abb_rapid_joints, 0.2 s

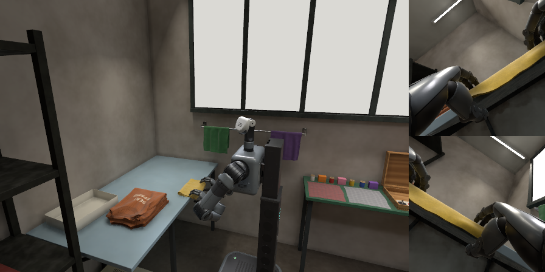R joints -4 59 -51 96 -110 -63 159, 465 -212 786, 92 20 -35, 35 1 94, 56, tips 17 12 124, 27 84 125, 6 84 125, -16 83 121. L joints 35 24 -101 83 -69 -101 125, 459 -20 784, 94 -1 -34, -34 -2 -94, 56, tips 17 -11 123, 27 -83 125, 6 -84 125, -16 -84 121. Torso joints 598. Base. Camera -242 1374 1680, 39 -89 -26, -92 -40 -1
T_ROB_R: MoveAbsJ [-4.4,58.8,-51.0,95.7,-109.6,-63.4,159.5], vmax, fine, tool0;
T_ROB_R: g_MoveTo 55.9;
T_ROB_R: Set_thumb [16.8,12.0,123.7];
T_ROB_R: Set_index [27.0,84.3,124.8];
T_ROB_R: Set_middle [5.6,84.4,124.8];
T_ROB_R: Set_ring [-15.8,82.9,121.0];
T_ROB_L: MoveAbsJ [35.0,23.9,-100.5,82.9,-69.1,-100.6,124.6], vmax, fine, tool0;
T_ROB_L: g_MoveTo 56.2;
T_ROB_L: Set_thumb [16.7,-11.0,123.5];
T_ROB_L: Set_index [26.9,-83.3,124.6];
T_ROB_L: Set_middle [5.6,-84.0,124.6];
T_ROB_L: Set_ring [-15.9,-83.8,121.2];
Set_torso [598.5];
Set_base [0.0,0.0,0.0];

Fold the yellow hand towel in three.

T_ROB_R: MoveAbsJ [-4.5,59.3,-50.7,96.5,-109.1,-63.0,159.1], vmax, fine, tool0;
T_ROB_R: g_MoveTo 48.6;
T_ROB_R: Set_thumb [16.8,14.2,123.7];
T_ROB_R: Set_index [26.0,78.4,124.7];
T_ROB_R: Set_middle [5.6,79.4,124.8];
T_ROB_R: Set_ring [-15.8,77.8,121.0];
T_ROB_L: MoveAbsJ [34.7,24.3,-99.8,83.8,-69.6,-100.2,123.9], vmax, fine, tool0;
T_ROB_L: g_MoveTo 48.2;
T_ROB_L: Set_thumb [16.7,-14.5,123.5];
T_ROB_L: Set_index [26.4,-78.3,124.6];
T_ROB_L: Set_middle [5.6,-79.1,124.6];
T_ROB_L: Set_ring [-15.9,-78.7,121.3];
